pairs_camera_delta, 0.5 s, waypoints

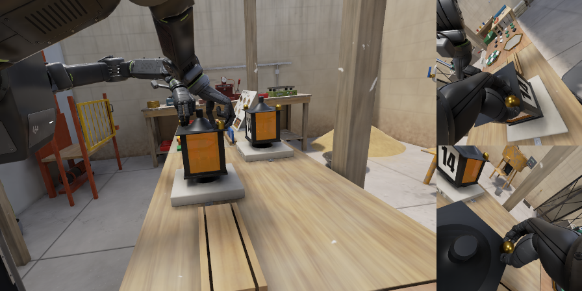R 7 -60 634, 7 96 28, 98 -11 13, 19, tips 10 23 104, 21 54 105, 6 55 105, -8 33 51, -18 33 46. L -120 -80 735, 8 96 28, -39 -23 89, 19, tips 14 -23 104, 20 -55 106, 5 -54 105, -8 -33 53, -17 -33 47. Base. Camera 339, -8 -96 -28

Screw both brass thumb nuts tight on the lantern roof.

R: position x=-1 y=-1 z=+0 rotation rx=+0.4 ry=+7.4 rz=+1.9 grip=+12 thumb thumb_x=+2 thumb_y=-6 thumb_z=+0 index index_x=+0 index_y=+7 index_z=+0 middle middle_x=+0 middle_y=+7 middle_z=+0 ring ring_x=+0 ring_y=+0 ring_z=+2 little little_x=+0 little_y=+0 little_z=+2 | L: position x=-1 y=+0 z=-1 rotation rx=+0.0 ry=+7.3 rz=+2.2 grip=+12 thumb thumb_x=+0 thumb_y=+5 thumb_z=+0 index index_x=+0 index_y=-7 index_z=-1 middle middle_x=+0 middle_y=-8 middle_z=+0 ring ring_x=+0 ring_y=+0 ring_z=+2 little little_x=+0 little_y=+0 little_z=+1 | base forward=+0 left=+0 turn_left=+0.0
